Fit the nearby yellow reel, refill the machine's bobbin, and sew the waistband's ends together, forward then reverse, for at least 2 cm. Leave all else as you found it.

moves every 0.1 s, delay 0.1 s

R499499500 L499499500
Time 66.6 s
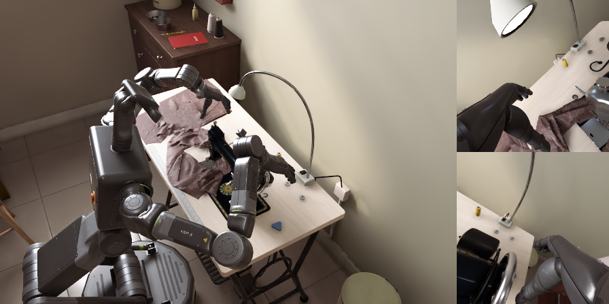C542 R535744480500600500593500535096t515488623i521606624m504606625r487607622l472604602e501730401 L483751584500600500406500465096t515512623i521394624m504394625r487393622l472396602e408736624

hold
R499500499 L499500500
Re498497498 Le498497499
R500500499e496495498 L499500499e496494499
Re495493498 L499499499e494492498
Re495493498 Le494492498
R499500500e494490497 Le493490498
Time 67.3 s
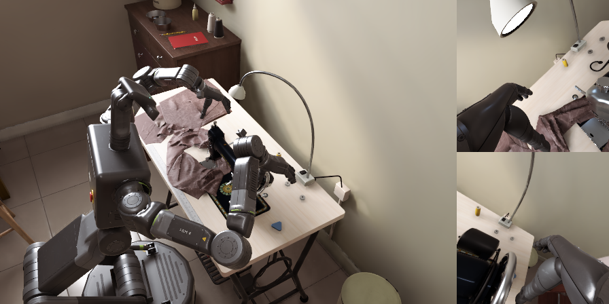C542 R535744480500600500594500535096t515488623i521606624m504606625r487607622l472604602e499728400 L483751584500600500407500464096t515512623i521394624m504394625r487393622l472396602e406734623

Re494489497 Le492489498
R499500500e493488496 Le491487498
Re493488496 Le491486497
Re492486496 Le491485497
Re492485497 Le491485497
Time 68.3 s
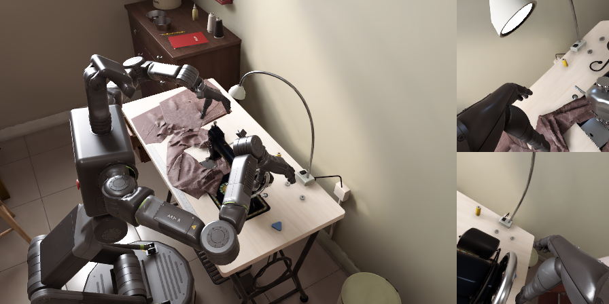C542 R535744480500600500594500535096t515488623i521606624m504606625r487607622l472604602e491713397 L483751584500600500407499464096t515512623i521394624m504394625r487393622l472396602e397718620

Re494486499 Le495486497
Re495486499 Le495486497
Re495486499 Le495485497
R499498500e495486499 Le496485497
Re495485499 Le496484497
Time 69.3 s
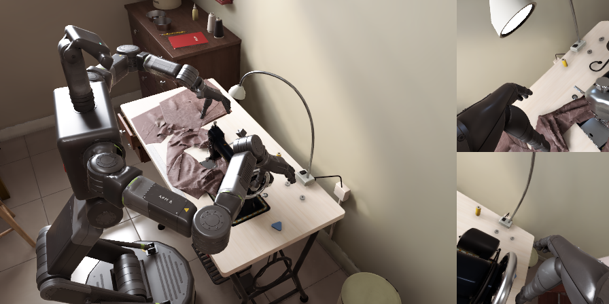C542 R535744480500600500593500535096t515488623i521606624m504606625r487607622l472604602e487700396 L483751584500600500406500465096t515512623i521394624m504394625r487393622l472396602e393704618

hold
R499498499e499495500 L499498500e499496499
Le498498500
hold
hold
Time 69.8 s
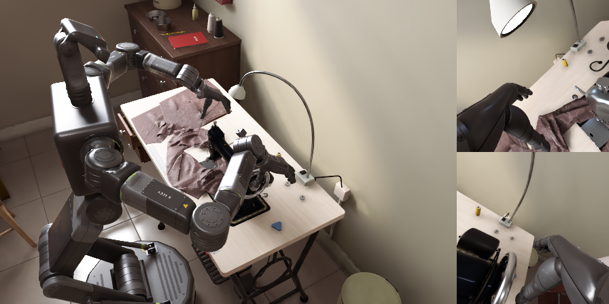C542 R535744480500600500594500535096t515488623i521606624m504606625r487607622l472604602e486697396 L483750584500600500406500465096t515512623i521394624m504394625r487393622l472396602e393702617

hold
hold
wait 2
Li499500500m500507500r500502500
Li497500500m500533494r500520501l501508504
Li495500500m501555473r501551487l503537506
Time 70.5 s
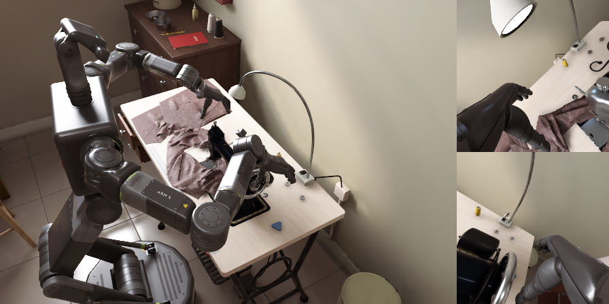C542 R535744480500600500594500535096t515488623i521606624m504606625r487607622l472604602e486697396 L483751584500600500406500465096t515512623i521394624m504398625r488395622l472396602e393702617

Li495500500m502551457r502562458l507561486
Lm502528461r502542447l506553460
Lr502515462l505527456
Lm500503492l501504474
Lm500500494l500500491
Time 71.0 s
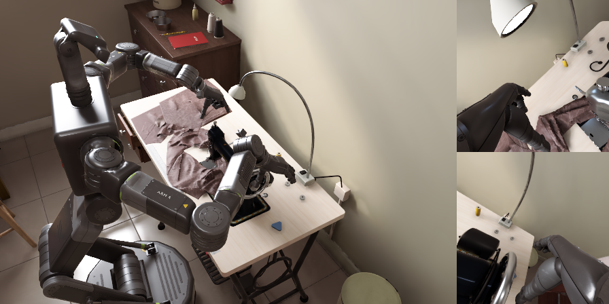C542 R535744480500600500594500535096t515488623i521606624m504606625r487607622l472604602e486697396 L483751584500600500407500465072t515512623i515395624m506456579r490460570l479462567e393702617

Lr500500498
Lr500500498l500500498
Ri501500500r500492501l500499501 Lr500500498l500500498
Ri502500500m501500500r500462496l502480507
Rm502500500r502437471l505448498 Lr500500499l500500498
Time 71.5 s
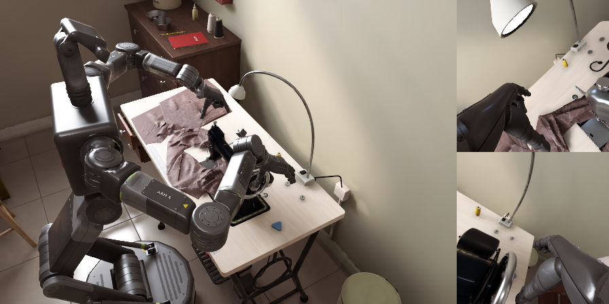C542 R535744480500600500594500535096t515488623i522605624m504606625r487593623l472599605e486697396 L483751584500600500407500465072t515512623i515395624m506456574r490460567l479462561e393702617

Ri502500500m502500500r502447450l507438471
Rr502474451l505459452
Rr501495473l502486462
Rl500500482
hold
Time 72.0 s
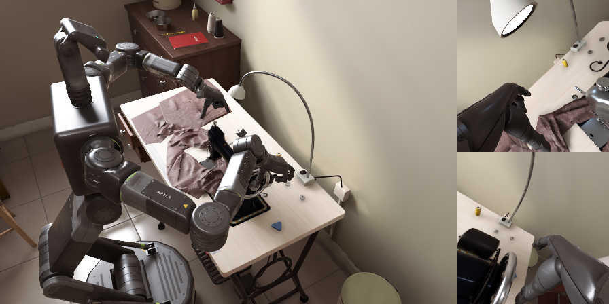C542 R535744480500600500594500535096t515488623i524605624m506606625r490540568l478538563e486697396 L483751584500600500407500465072t515512623i515395624m506456574r490460566l479461560e393702617

Rr500501499
Li500502501
L503501498499500499500t500494502i500512502
L509504495498499499500t500489501i500517501
L520510490495499498500t500489501
L532517484491498496500t500489500i500510500
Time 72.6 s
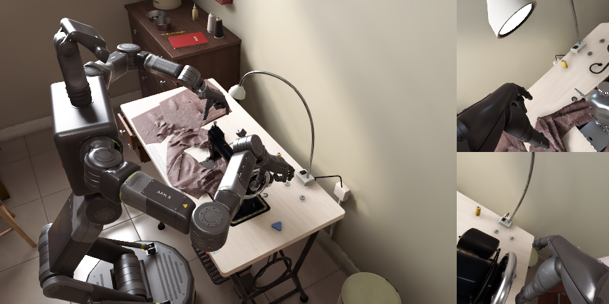C542 R535744480500600500594500535096t515488623i524605624m506606625r490540567l478538560e486697396 L486752583501600498407500464056t515504625i515409625m506456574r490460566l479461560e394703617

L540522481488497494500t500489500i500511500
L544524480487497493500t500488500i500506500
L545525481486496492500t500489500i500505500e527521482
L545525481484496492500t500497500i500505500e525521480
L546524482483496491500t501486499i502519498m500500498r500499498l500499498e525522477
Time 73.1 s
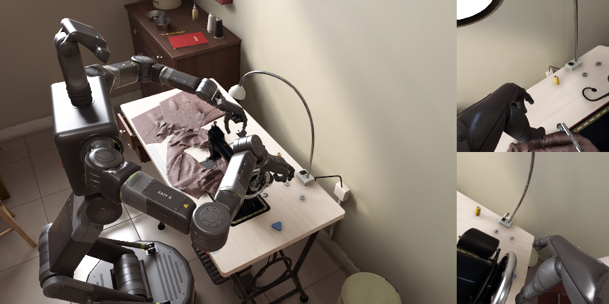C542 R535744480500600500593500535096t515488623i524605624m506606625r490540567l478538560e486697396 L508764573511596476409501459035t515488625i515420625m506456574r490460566l479461560e407712610

L547524483483496491500t500498500i500501500m500501500r500499500l500499500
L549522485484495491500t500499500i500499500m500500501
L551520486485496492500i499491501
L552515488487497493500t499501500
L552511490490497494500
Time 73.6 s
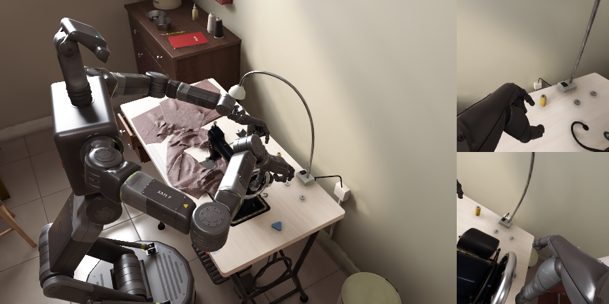C542 R535744480500600500594500535096t515488623i524605624m506606625r490540567l478538560e486697396 L537776563527582449412500453030t515485625i515423626m506456575r490459566l478460560e426723591

L544506494493497495500
L532503496496498497500
L517501499498499498500
L506499500
hold
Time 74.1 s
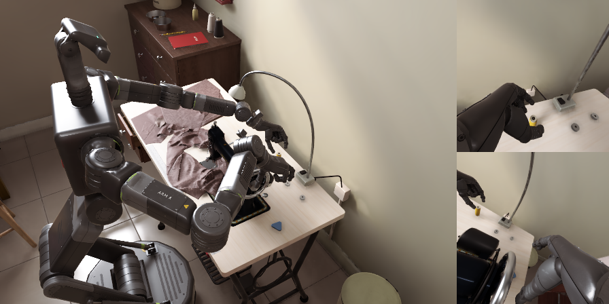C542 R535744480500600500594500535096t515488623i524605624m506606625r490540567l478538560e486697396 L551779560531577444413500451030t515484625i515422626m506456575r490459566l478460560e438723576

hold
hold
hold
hold
L498497500
L497497500
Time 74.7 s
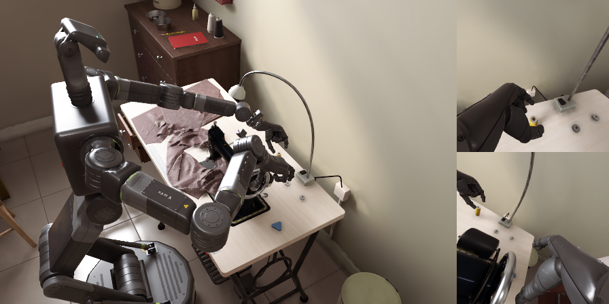C542 R535744480500600500594500535096t515488623i524605624m506606625r490540567l478538560e486697396 L551778561532577444413500451030t515484625i515422626m506456575r490459566l478460560e438723575

hold
hold
hold
L499503500t501496500i500504500
L499509500t501490500i500509500
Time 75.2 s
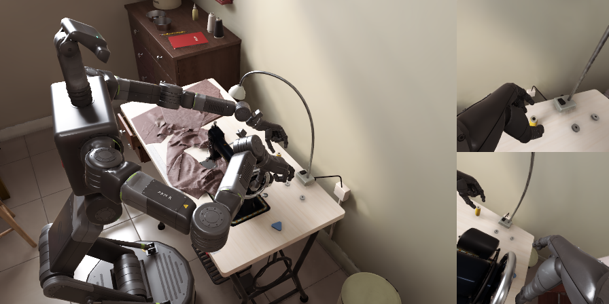C542 R535744480500600500594500535096t515488623i524605624m506606625r490540567l478538560e486697396 L551778561532577444413500451030t515484625i515423626m506456575r490459566l478460560e438723576

L499515500t500487500i500512500
L499518500t500488500i500513500
L499516500t500489500i501513500
L499512500t500499499i500503499
L498507500t500494498i501506498m500500498r500500498l501500498
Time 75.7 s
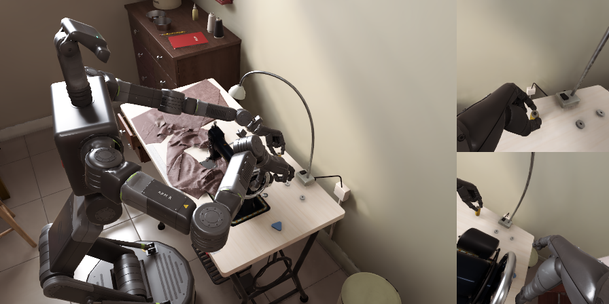C542 R535744480500600500594500535096t515488623i524605624m506606625r490540567l478538560e486697396 L552786561532577444413500451007t515469625i516439626m506456575r490459566l478460560e440725569

Lt500490496i501510496m500500497r500500497
Lt500489497i501510497l501500497
L498499501m500500497r500500497
Lm500500497r500500497l500500498
Lm500500497l500500498
Lt501490497m500500497r499500497l500500498
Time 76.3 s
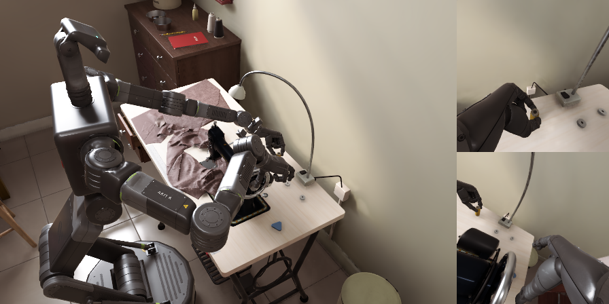C542 R535744480500600500594500535096t515488623i524605624m506606625r490540567l478538560e486697396 L551788561532577444413500451006t515469624i516440625m506456570r491459562l479460556e441725566

hold
Lm500500497r500500497l500499498
L498498501
L499492501m500500497r500499498l500499498
L499485500
L499479499m500500497r500499498l500499498
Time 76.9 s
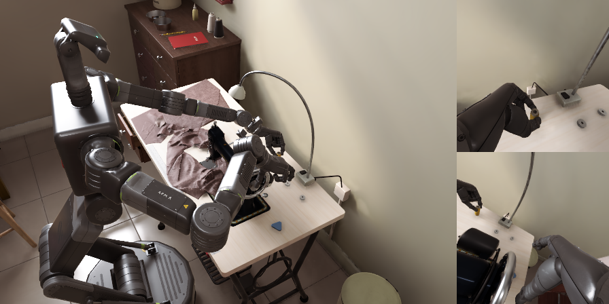C542 R535744480500600500594500535096t515488623i524605624m506606625r490540567l478538560e486697396 L551786561532577444413500451006t516468624i516439625m506456565r490459558l478459553e441725567

L497480500e494493520
L497487500e497494513
L498494500m500499499r499498499
hold
hold
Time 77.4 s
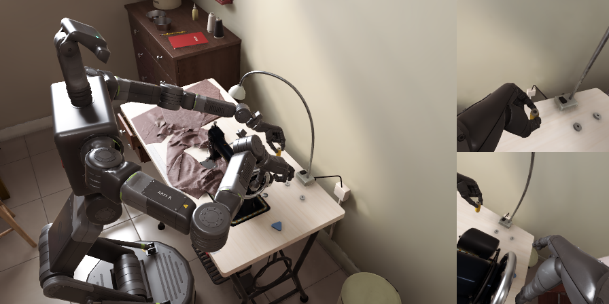C542 R535744480500600500594500535096t515488623i524605624m506606625r490540567l478538560e486697396 L551780561532577444413500451006t516468624i516439625m507455562r490458556l478458551e439723575

hold
R499497496503501501500t500503501i500494501m500497500
R501496490506501502500t500508501i500489501m500492500
R503493480510502504500t500512501i500486501m500488500
R504491473513503506500t500512500i500488500m500488500
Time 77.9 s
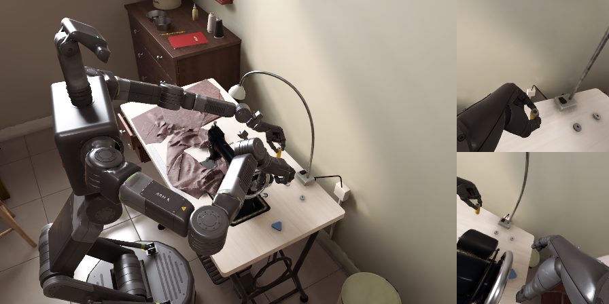C542 R536743476497600508594501534086t515496624i524594626m506599625r490540567l478538560e483697391 L551780561532577444413500451006t516468624i516439625m507455562r490457556l478458551e439723575

R505489469516504507500t500511500i500489500m500488500
R505490469517504507500t500512500i500489500m500488500
R505490469516504507500t500514500i500489500m500488500
R504490471515504506500t500511500i500495500m500489500
R503492478512503505500t500504500i500496500m500495500
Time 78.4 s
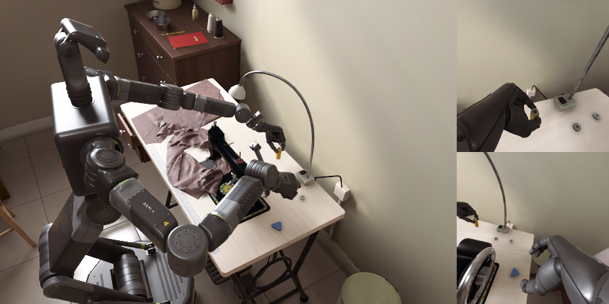C542 R539738463487593533596504529052t515513624i524578626m506581625r490540567l478538560e474696378 L551780561532577444413500451006t516468624i516439625m507455562r490457556l478458551e439723575

R501494485508502503500t500503500m500496500
R500496493504501501500i500497500r500500499l501501499
Rt500509499i499495499m500495499r500500497l501501498
Rt500501500i500499500m500499500r500500499l500501500
Ri500502500m500501500r500500501
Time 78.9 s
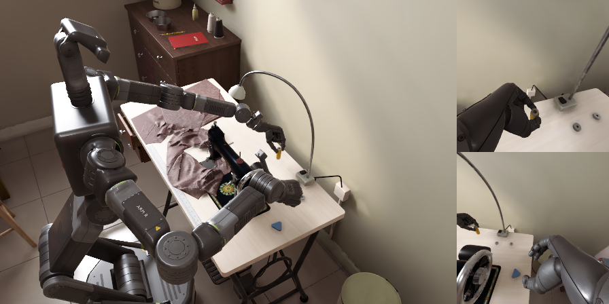C542 R539736457484589543596504526038t515520624i523573625m506574625r490540565l479539559e468695373 L551780561532577444413500451006t516468624i516439625m507455562r490457556l478458551e439723575

Rl500500501
hold
hold
R497498502 Lt500491498i502510497
R497497502
hold
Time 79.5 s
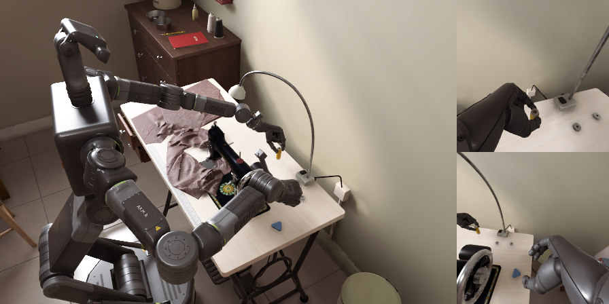C542 R539736458484589543596504526043t515518624i524576625m506576625r490540566l479539560e468695373 L551780561532577444413500451006t515469624i516440625m507455562r490457556l478458551e439723575

hold
hold
hold
R498499501501501501500
R498499501502502502500
R497499502503503504500
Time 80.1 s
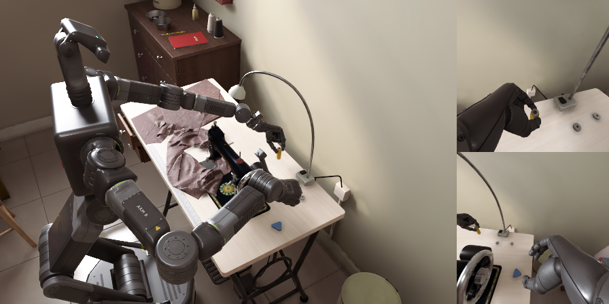C542 R539736458484588544597505525043t515518624i524576625m506576625r490540566l479539560e468695373 L551780561532577444413500451006t515469624i516440625m507455562r490457556l478458551e439723575

R497499502504505506500
R496499503506507507500
R495499504507508509500
R494499504508510510500
R495499504510512512500
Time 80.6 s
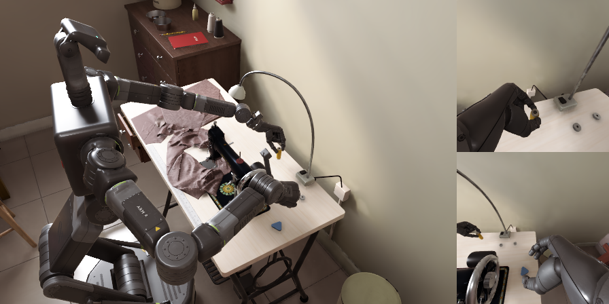C542 R537736459478582554598515516044t515518624i524576625m506576625r490540566l479539560e468695373 L551780561532577444413500451006t515469624i516440625m507455562r490457556l478458551e439723575

R494498504511513514500 Lt502490497
R494498504512514516500e499498499
R494498504512516518500e498498498
R495498504513518520500e499498499
R496498504514519522500
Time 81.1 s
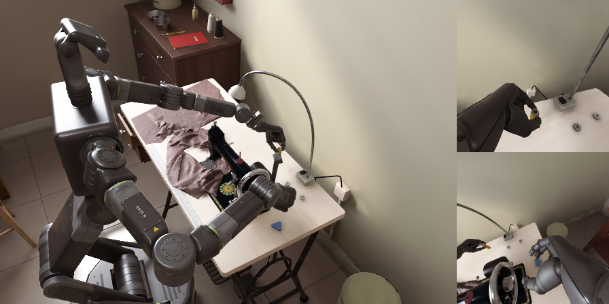C542 R535735462475562575591541497044t515518624i524576625m506576625r490540566l479539560e467695372 L551780561532577444413500451006t516468624i516440625m507455562r490457556l478458551e439723575

R496498504515521524500
R496498503514521525500
R496498502515523527500
R497499500515524528500
R498500499515525531500
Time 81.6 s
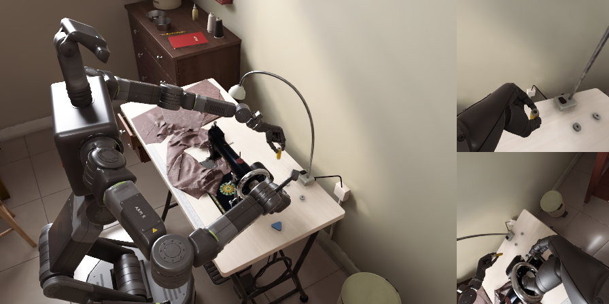C542 R534734464491527596554582482044t515518624i524576625m506576625r490540566l479539560e465695370 L551780561532577444413500451006t516468624i516440625m507455562r490457556l478458551e439723575

R499500499515525532500
R499501498515526533500
R499503497515527535500
R498504495515528537500
R497505494515528538500
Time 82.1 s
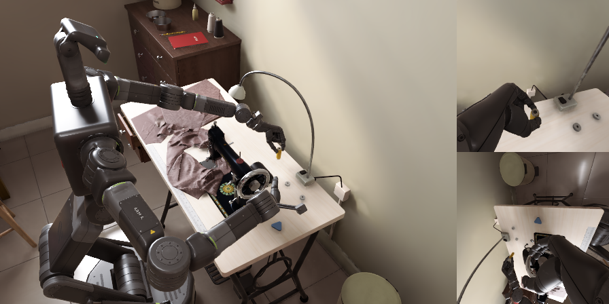C542 R535734463524507597497600494044t515518624i524576625m506576625r490540566l479539560e464695369 L551780561532577444413500451006t516468624i516440625m507455562r490457556l478458551e439723575

R497506494515528540500
R496506494515528541500
R495507494515528542500
R493508494514528543500
R491508494514527544500
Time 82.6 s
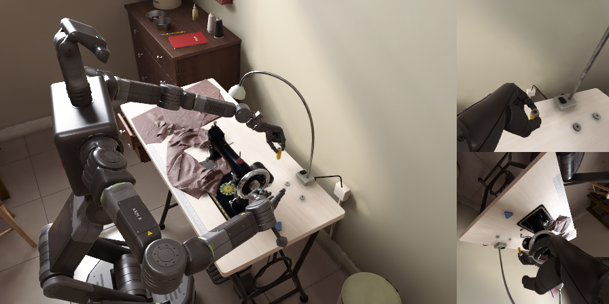C542 R535739458564519574435565540044t515518624i524576625m506576625r490540566l479539560e461695367 L551780561532577444413500451006t516468624i516440625m507455562r490457556l478458551e439723574

R490507494514527545500
R489506494514526546500
R488505496514525545500
R487504497514524545500
R487502498514524546500
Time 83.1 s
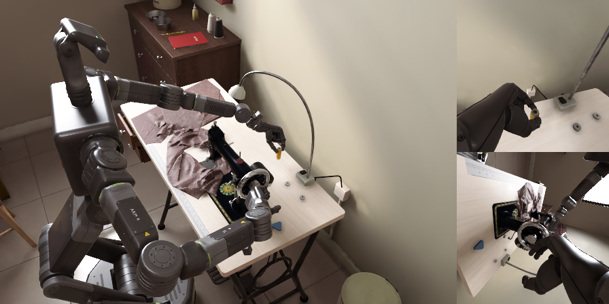C542 R531744455564555554435501576044t515518624i524576625m506576625r490540566l479539560e459694366 L551780561532577444413500451006t516468624i516440625m507455562r490457556l478458551e439723574

R488499498514523546500
R488497498514522545500
R489496499514521544500
R490495500514520544500
R492493500515519543500
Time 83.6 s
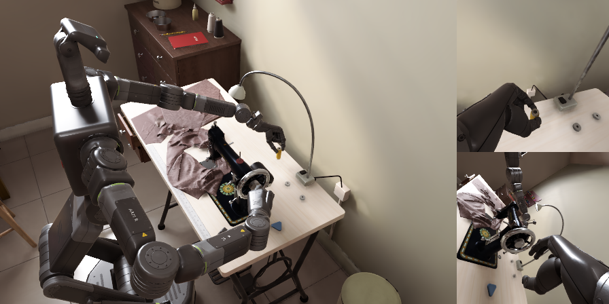C542 R524745453528581552492448585044t515518624i524576625m506576625r490540566l479539560e457693365 L551780561532577444413500451006t516468624i516440625m507455562r490457556l478458551e439723574

R493491499515518541500
R495491499515517540500
R497490499514516539500
R499490499514515537500
R501489498514514536500
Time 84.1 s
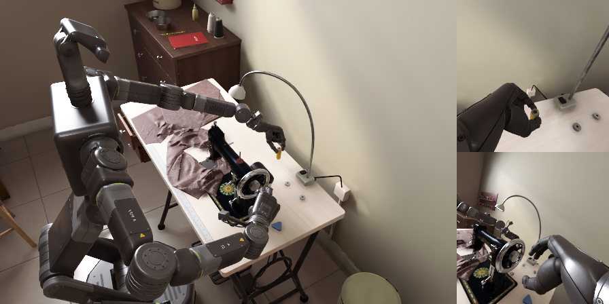C542 R520740453489571570557447563044t515518624i524576625m506576625r490540566l479539560e455693363 L551780561532577444413500451006t516468624i516440625m507455562r490457556l478458551e439723574

R502490497514513534500
R503490496513512532500
R503491496513511530500
R504491496512510527500
R505492496512509525500
